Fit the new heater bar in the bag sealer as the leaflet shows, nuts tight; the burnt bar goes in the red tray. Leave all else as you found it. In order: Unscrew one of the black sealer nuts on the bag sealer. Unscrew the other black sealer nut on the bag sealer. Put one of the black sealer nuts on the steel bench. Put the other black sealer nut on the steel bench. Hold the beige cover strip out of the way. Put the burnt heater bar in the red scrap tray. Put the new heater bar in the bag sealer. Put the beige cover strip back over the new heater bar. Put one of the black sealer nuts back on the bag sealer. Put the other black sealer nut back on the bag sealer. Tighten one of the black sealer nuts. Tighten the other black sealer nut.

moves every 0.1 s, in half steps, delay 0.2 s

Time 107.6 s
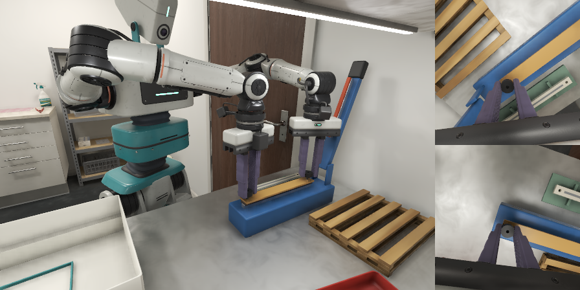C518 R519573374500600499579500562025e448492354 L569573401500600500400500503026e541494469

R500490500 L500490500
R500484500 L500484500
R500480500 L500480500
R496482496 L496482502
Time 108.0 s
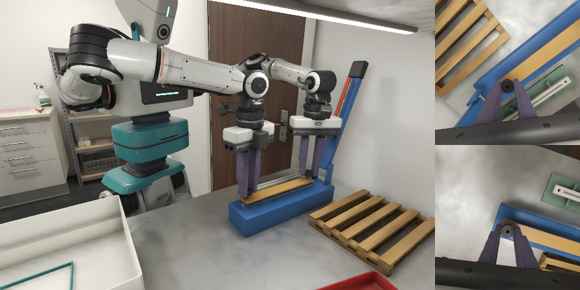C518 R519572374500600500579500561025e448491354 L569572401500600500400500503026e540493469

R491486491500498500500 L488486503
R478486476502496500500 L468490505e499474516
R464488461500496500500 L446490507e500466522
R451498446500496500500 L424492509e500464526
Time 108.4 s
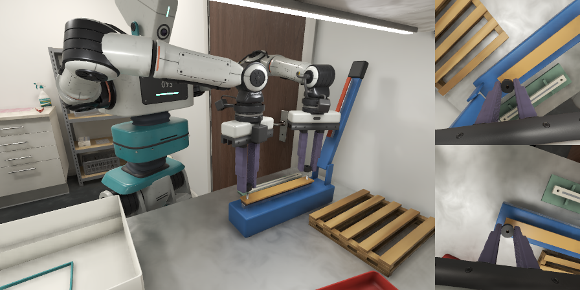C518 R518568373501600500578500562025e447489353 L567569401500600500400500503026e540491470

R446512437500496502500 L409496510e496462524
R452536432500500502500 L399504511500498502500
R460556435 L396512507500496502500
R473574444500504500500 L398522499500496502500
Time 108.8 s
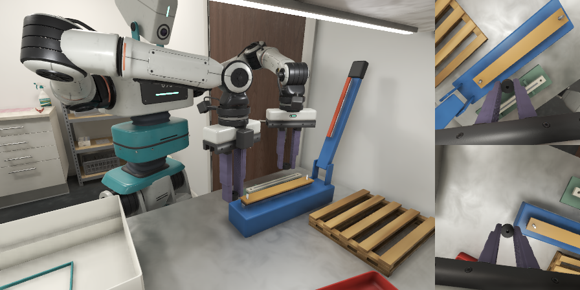C518 R508569361501600500576500564025e436489346 L550568403501600500400501503026e540483475

R484582455500506500500 L401532493
R491580469e499530494 L408542484
R494570480498502500500e504526498 L414552480
R497554492 L426562479500502502500
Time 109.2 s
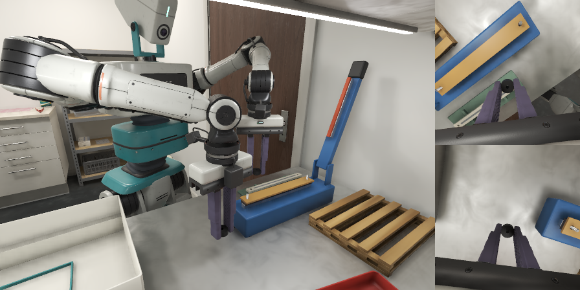C518 R502588349500600501579500562025e430499341 L526575402501600500400501501026e536479471

R500538496 L440566481500504502500
R502522498 L459564486498504500500
R502510502 L475562490
R500504502 L488550495
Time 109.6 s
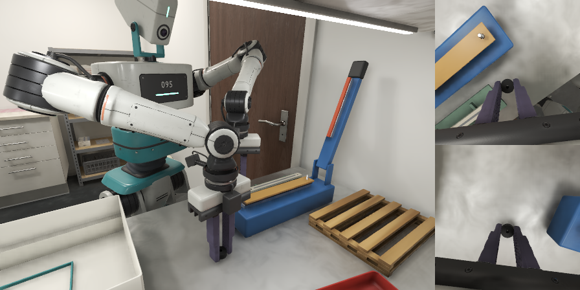C518 R502597348500600500579500562025e432503341 L512588398500600500400500503026e532486461

L498536498e495514486
L500520500
L500510500
hold
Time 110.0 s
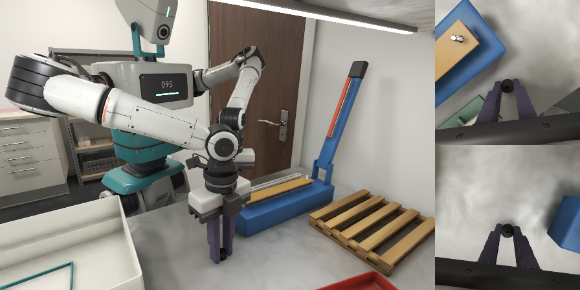C518 R502597348500600500579500562025e432503341 L511597398500600500400500503026e531489458

hold
R500500500500500500513 L500500500500500500513
hold
hold
hold
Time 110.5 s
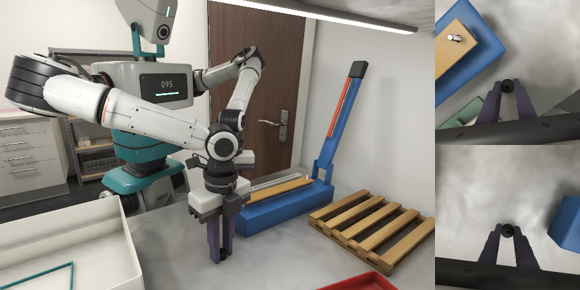C518 R502597348500600500579500562025e432503341 L511597398500600500400500503039e531490458

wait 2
R500498500
R500490500 L500490500
R500478500 L500476500500502500503
R498462504502506500500 L504458504500506500500
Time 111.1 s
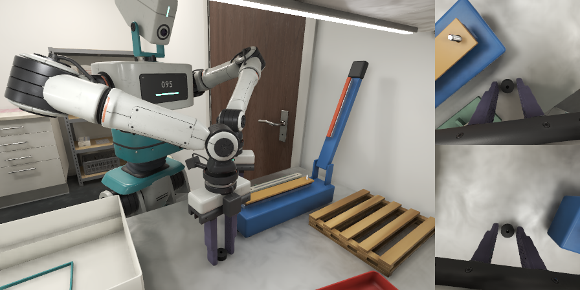C518 R502597348500600500579500562038e432503341 L511597398500600500400500503039e531490458

R495452507504514500503 L509442507500514500511
R491446511508526499500 L515426511500528500500
R486448519512538499504 L523416510502540500500
R484454524516550497500 L534418503502552500500
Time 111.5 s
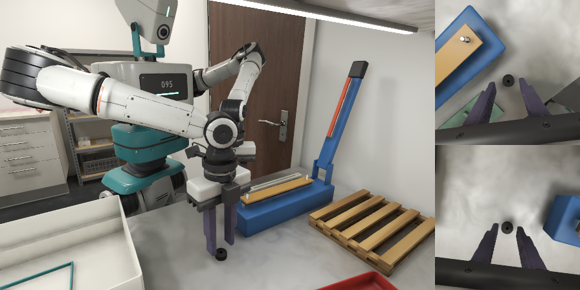C518 R501588349501600502583499556038e428499341 L512587399500600499401500511050e533483464

R482462528520560496500e457482490 L545428492500562500500
R481466530520564496500 L558444475500566500500
R483464530520564494500 L566460456502566500500
R482464528519564490500 L568480448502564500500
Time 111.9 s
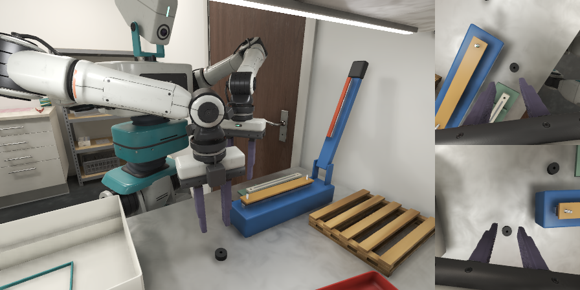C518 R497579354506599513598491518042e419495338 L520570398500600499414500551050e536481469

R484466524517564488500 L563498446500558500500
R484464524515564487500 L550510455500544498500
R484464526513564485500e428490500 L535518469500530498500
R484464524513564483500e428488504 L518518482498516498500
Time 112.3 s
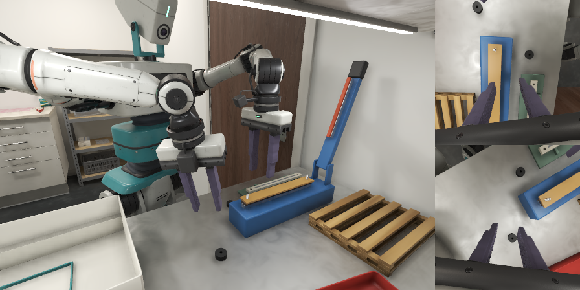C518 R494572359520596518596485475042e408494337 L533566388499600500441499581050e534488463

R486464521511564483500 L507516493498506498500
R485468517509558485500 L504508498
R487474513505548488500
R491480509503534490500
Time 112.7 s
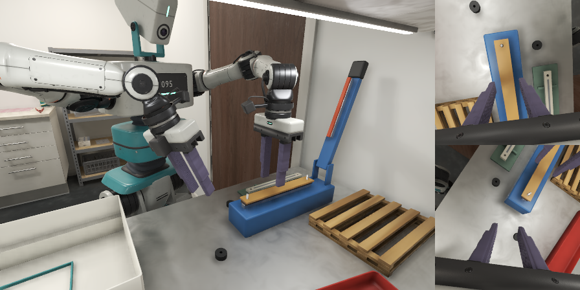C518 R491564365540591512570478432042e392492338 L538569384499600500453500588050e533493458

R495486507503522494500
R498494502502512498500
hold
R500500500500500500500
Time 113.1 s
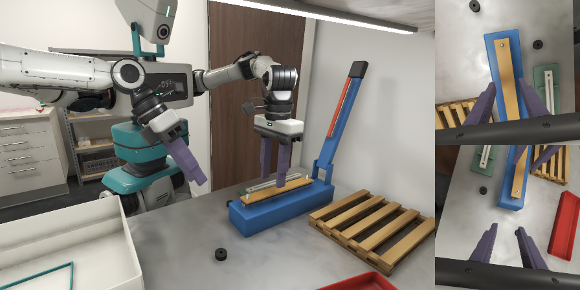C518 R489559367549587502546476415042e386492339 L538570384500600500453500588050e533493458

hold
L500502500
L500512500
L500524500
L498534500
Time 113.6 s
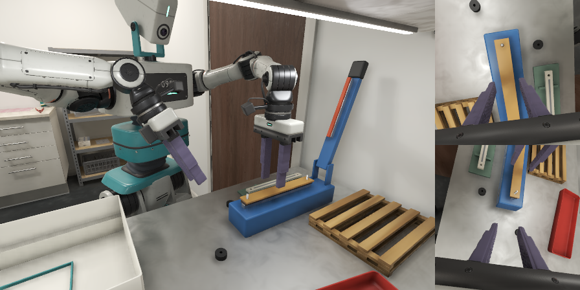C518 R489559367549587501545476414042e386492339 L538571384500600500453500588050e533493458

L498538500
L500532500
L500520500
L500508500
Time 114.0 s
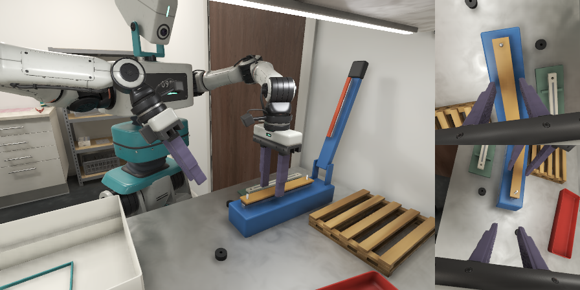C518 R489559367549587501545476414042e386492339 L538577384500600500453500588050e533496458

hold
hold
L500500500500500500473
hold
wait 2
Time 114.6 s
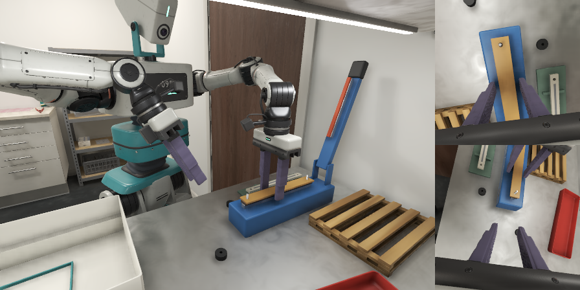C518 R489559367549587501545476414042e386492339 L538579384500600500453500588050e533497458

hold
hold
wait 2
L500494500
L500488500
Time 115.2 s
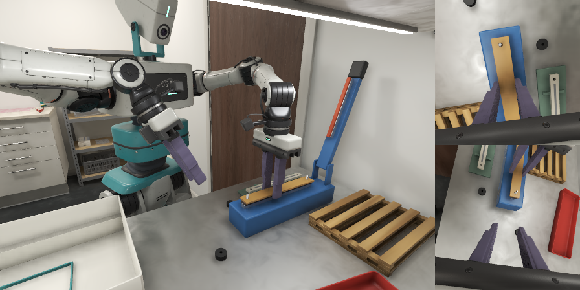C518 R489559367549587501545476414042e386492339 L538579384500600500453500588031e533497458

L500480500
L500476500
L500474500
L500476502e496482502
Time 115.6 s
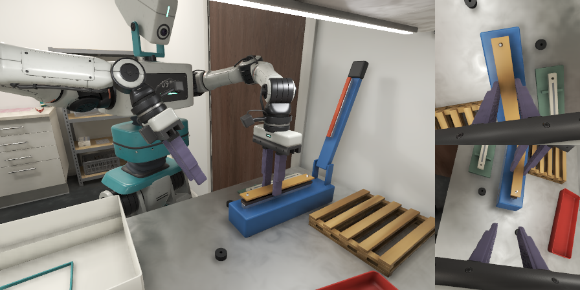C518 R489559367549587501545476414042e386492339 L538576384500600500453500588031e533496458

L498480504500498500500
L493480511500496500500
L486478527500492500500
L478472544500490500500
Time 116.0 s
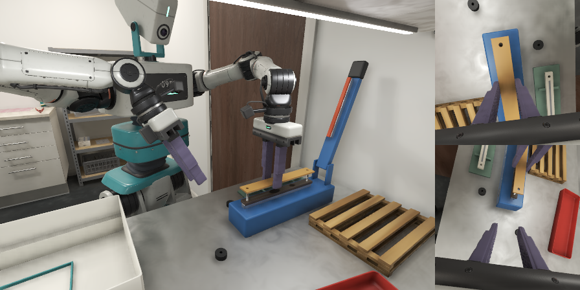C518 R489559367549587501545476414042e386492339 L537571385500600500452500588031e533493459

L467470561502484500500
L459470576502480502500
L453472584502478502500
R502500502 L452472587502476502500e510452571
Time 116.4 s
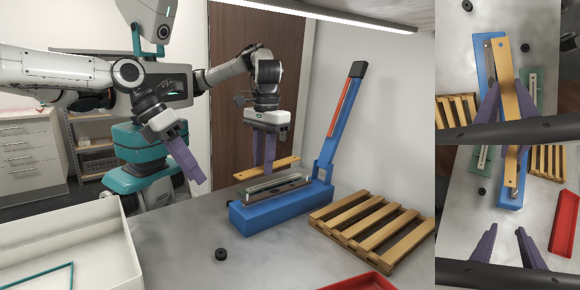C518 R489559367549587501546476414042e386492339 L532565395501600499444501583031e537486468

R512502505 L452472587502476502500e504452570
R525504508 L454474588502476502500
R546506516 L454474588502476502500
R564508524e580474501 L452474589502476502500
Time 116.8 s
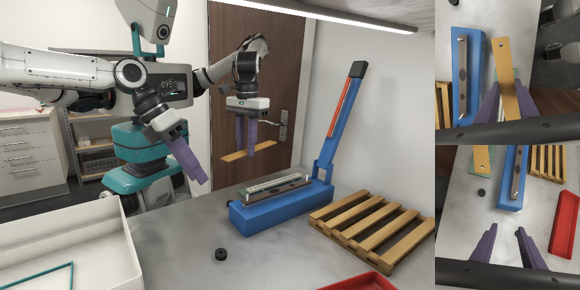C518 R490559368549587501546476414042e387491339 L521559414501600499430501572031e540475483

R583510529e599472507 L454474588502476502500
R593512532e608480512 L454474586502476502500
R599512533e608488518 L459476578502480502500
R597512533e603494525 L464480565502482500500
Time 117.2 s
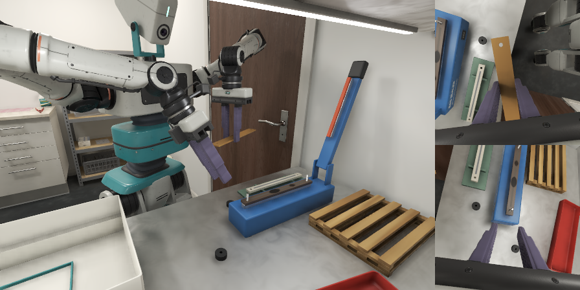C518 R506561373549587501546476414042e404486339 L512554433500600499418501558031e540468499

R591516532e593502528 L474486546502486500500
R581518527 L485490529502492502500
R564520520 L493494513
R543522514
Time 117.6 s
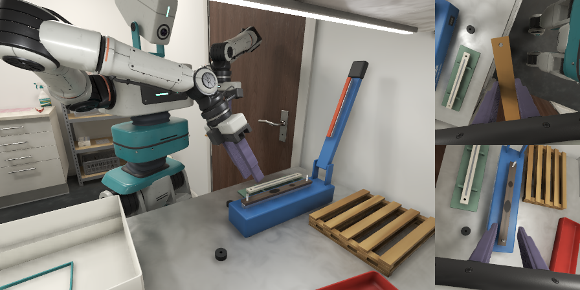C518 R526565380548588501546476414042e427485344 L505550446501600499412501548031e537464511

R523520506 L498500500
R508516501
hold
hold
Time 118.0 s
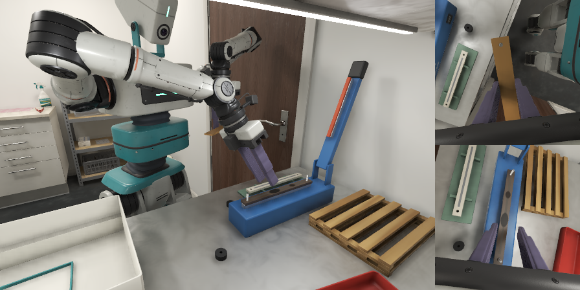C518 R534569382549587501546476414042e438488348 L504549447500600500412500547031e537464512

hold
R496508498500500500491
R494516499500500500490
R494526499
R496530500
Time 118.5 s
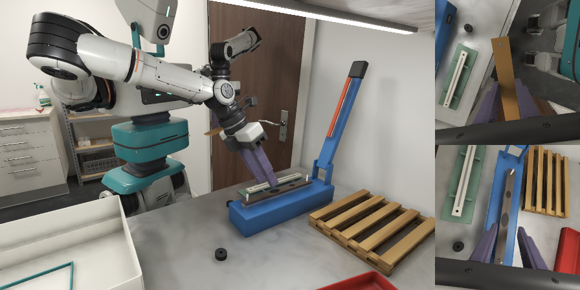C518 R534571382549587501545476414042e438489347 L504549447500600500412500547031e537464512

R502530500
R504528500
R506520499
R504510500
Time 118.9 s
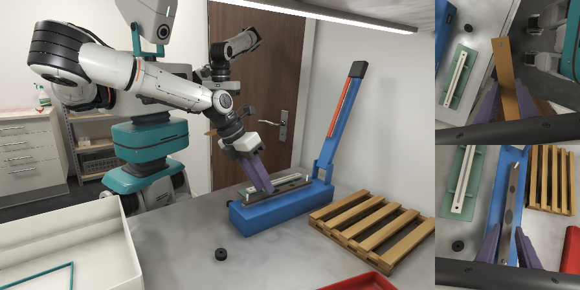C518 R534577382549587501546476414032e439493347 L504549447500600500412500547031e537464512

R502504500
hold
hold
R500498500500500500481
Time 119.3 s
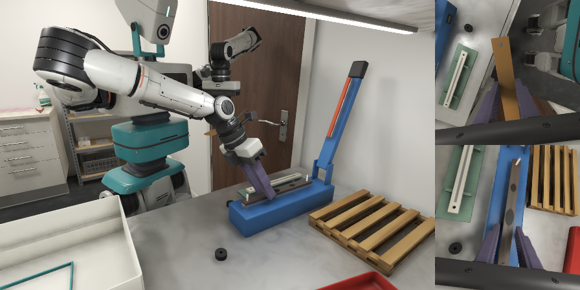C518 R534579382549587501546476414032e440493347 L504549447500600500412500547031e537464512

hold
hold
hold
hold
hold
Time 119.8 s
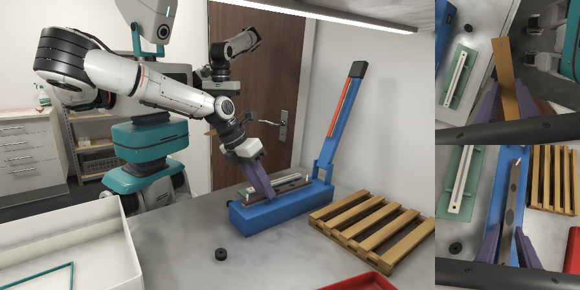C518 R534579382549587501546476414023e440493347 L504549447500600500412500547031e537464512

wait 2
R500494500
R500486500
R502476500e494480503
R500470500
